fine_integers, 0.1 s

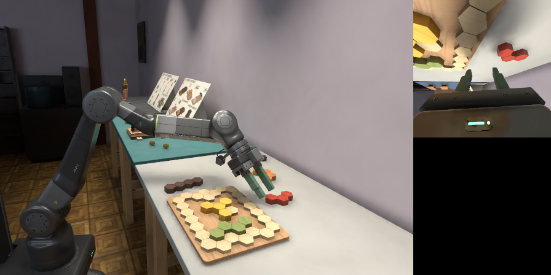R 740 -204 885, 49 -49 -72, 71 71 0, 48. Camera 470 -857 1245, 14 95 -29, 99 -14 3
73974,-20358,88528,9200,22221,-3754,4791

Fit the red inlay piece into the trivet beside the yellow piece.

76753,-17332,87823,9265,22122,-3841,4791
